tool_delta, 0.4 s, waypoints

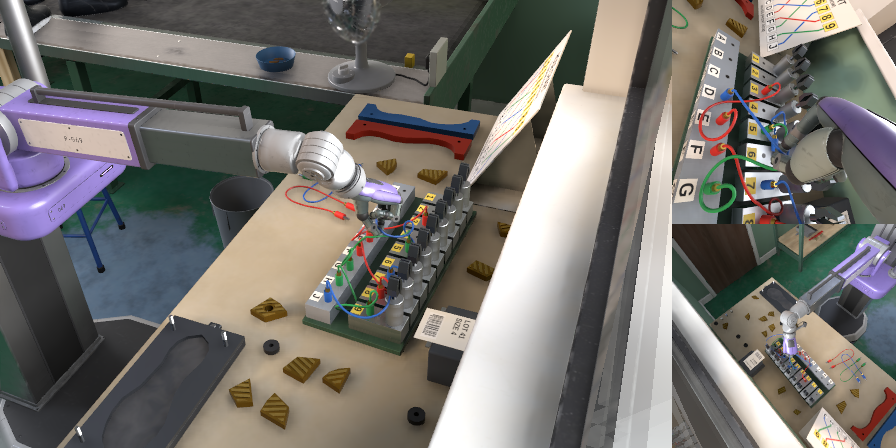R 44 824 1047, 7 99 -12, 83 0 56, 0, tips 16 44 122, 17 55 121, 7 34 75, -8 30 66, -17 31 59. Base. Camera 962, -3 61 79, 100 4 0

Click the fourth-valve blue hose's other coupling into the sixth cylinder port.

R505513495500500500501t499491500i499506501m500501510r500500507l500501509 B500501500
